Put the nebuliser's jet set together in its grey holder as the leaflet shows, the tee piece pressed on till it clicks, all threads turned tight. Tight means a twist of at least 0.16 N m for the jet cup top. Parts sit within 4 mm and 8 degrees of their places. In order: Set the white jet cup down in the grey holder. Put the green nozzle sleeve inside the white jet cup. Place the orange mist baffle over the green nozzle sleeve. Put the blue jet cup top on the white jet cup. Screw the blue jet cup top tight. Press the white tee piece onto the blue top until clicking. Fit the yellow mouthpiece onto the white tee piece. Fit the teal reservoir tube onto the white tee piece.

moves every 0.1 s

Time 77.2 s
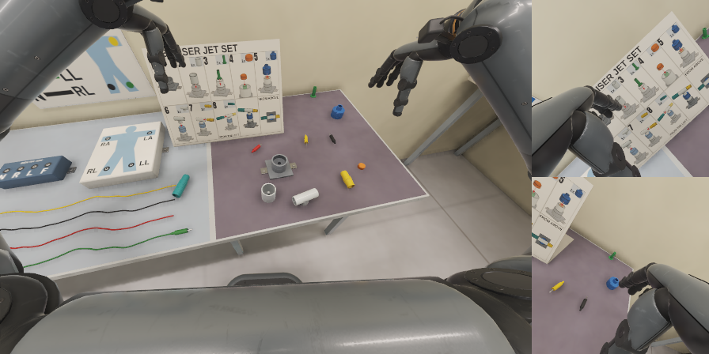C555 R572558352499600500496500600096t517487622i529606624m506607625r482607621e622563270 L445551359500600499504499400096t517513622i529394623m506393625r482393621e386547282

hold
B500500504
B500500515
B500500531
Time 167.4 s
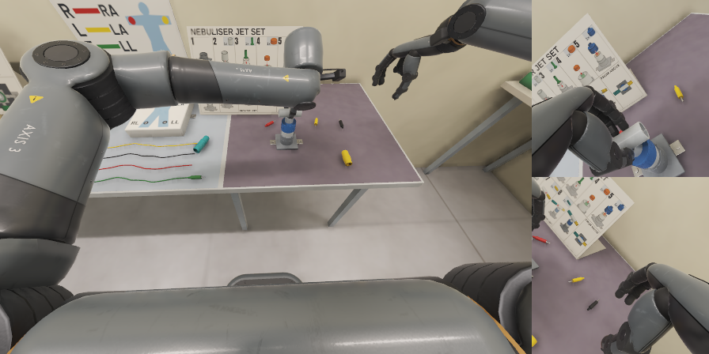C555 R585565375500600500471500596057t517510623i527583625m506584625r487540567e620521265 L519586376500600501510501400025t516476623i525435625m506434624r487458557e438533313

Lt501506500i501491500m500493500r500501504
Lt501504501i501493500m500494500r500501505
Lt501501501r500502506
Lt500499500r500501505
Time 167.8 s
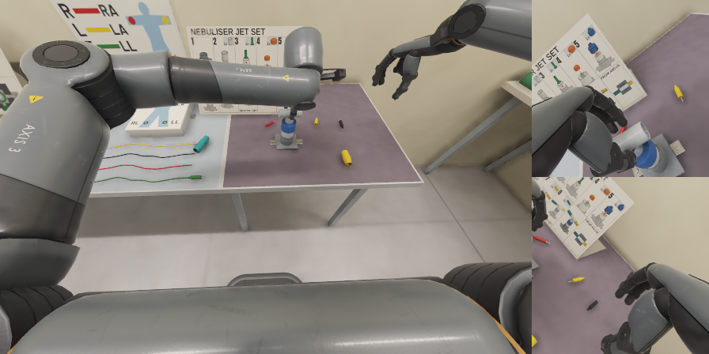C555 R585565375500600500471500596057t517510623i527583625m506584625r487540567e620521265 L519586376500600501510501400036t517480624i526428625m506428624r487460562e438533313

Lt500499500r500500504
hold
hold
L500489499t500503500i500497500m500497500
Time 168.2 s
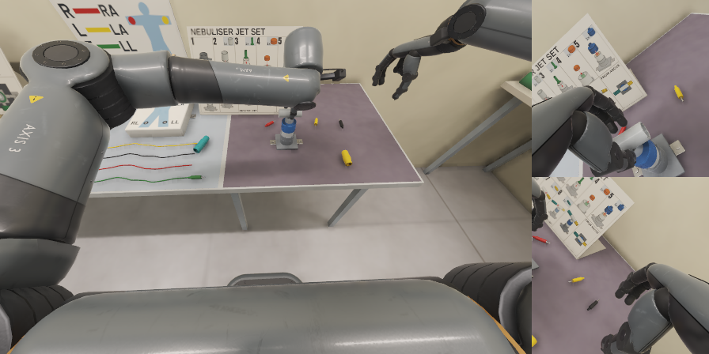C555 R585565375500600500471500596057t517510623i527583625m506584625r487540567e620521265 L519585376500600501510501400036t517479624i526427625m506427624r487460566e438533313

L500479499t500509500i501491500m500491500
L504475497500504500500t500511500i501489500m500489500
L509479494500509500500e499487497
L517488490500516500500e500492498
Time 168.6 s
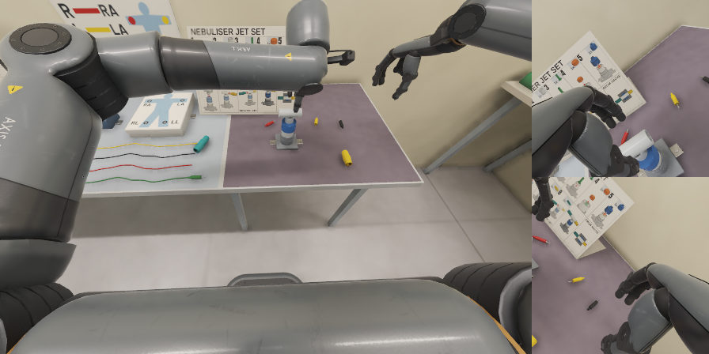C555 R585565375500600500471500596057t517510623i527583625m506584625r487540567e621521265 L522575374500600501500501400057t517490624i527417625m506416624r487460566e438529312

L525498487500522501500
L532506483500529500500
L536509481500534500500
L538513480499535500500
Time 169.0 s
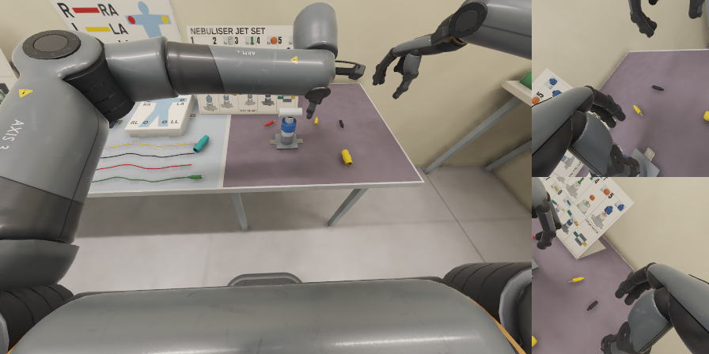C555 R585565375500600500471499596057t517510623i527583625m506584625r487540567e620521265 L536578367500600501457501410058t517491624i527416625m506416624r487460566e439531312

L539517479499536500500e512512503
L540524479500536500500e516515503
L539529479500536500500e522518503
L539535479499536500500
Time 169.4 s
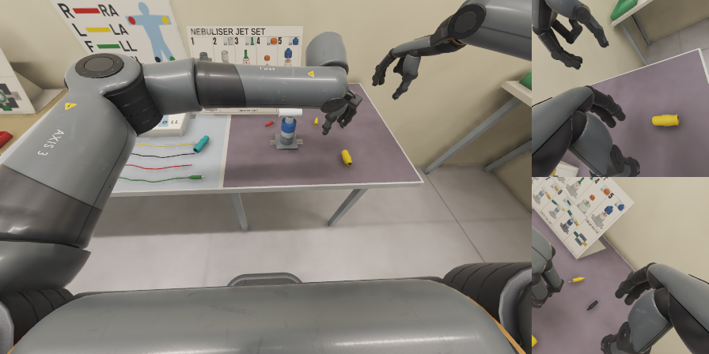C555 R585565375500600500471500596057t517510623i527583625m506584625r487540567e620521265 L553589358499600500417499444058t517491624i527416625m506416624r487459566e447537314

L538537480499535499500
L535536482500532499500
L530532485500527499500
L522523488500520500500
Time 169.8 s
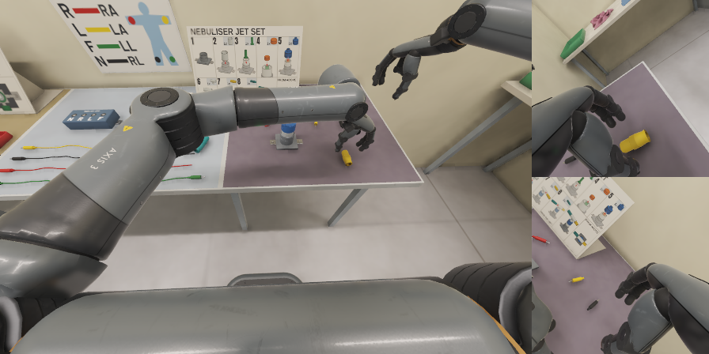C555 R585565375500600500471500596057t517510623i527583625m506584625r487540567e620521265 L567603351500600500401500485058t517491624i527416625m506416624r487459566e461548312

L514515492500513500500
L506507496500507499500
L501503498
hold
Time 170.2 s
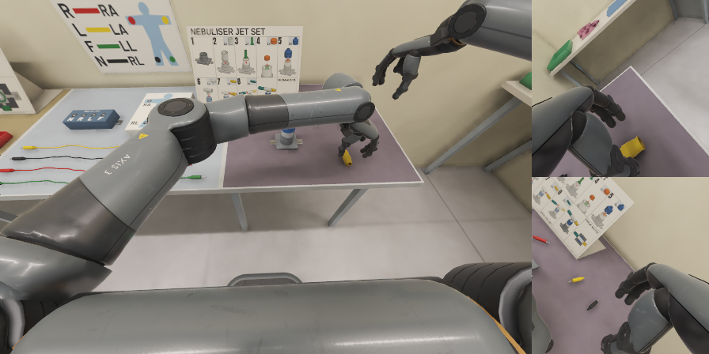C555 R585565375500600500471500596057t517510623i527583625m506584625r487540567e621521265 L570606349500600500400500494058t517491624i527416625m506416624r487459566e466551311

hold
L500510501t500496500i500502500m500503500
L500520502500499501500t500494500i500505500m500505500
L500522501
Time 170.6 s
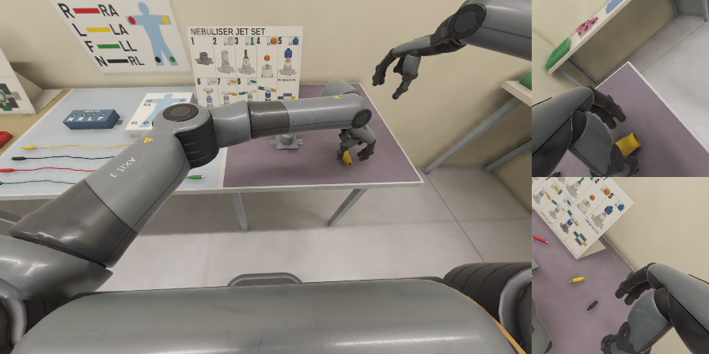C555 R585565375500600500471500596057t517510623i527583625m506584625r487540567e620521265 L570612349499600500400499494051t517487624i527419625m506419624r487459566e467554310

L500518501t500499500i500501500m500501500
L499511500t501491499i500504499m500504499r500500499
Lt500499500i500502500m500502500r500500501
Lt500493500i500505500m500504500r500500499
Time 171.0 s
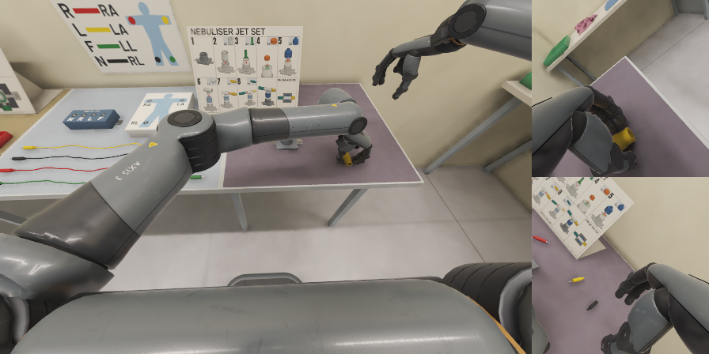C555 R585565375500600500471500596057t517510623i527583625m506584625r487540567e620521265 L570616350500600500400500493043t517482623i526423625m506422624r487460566e467556310

Lt500503500i500499500m500500501r500500501
Lt500499500i500502500m500502500
L501501500500501499500t500497500i500505500m500505500
L501502500i500505500
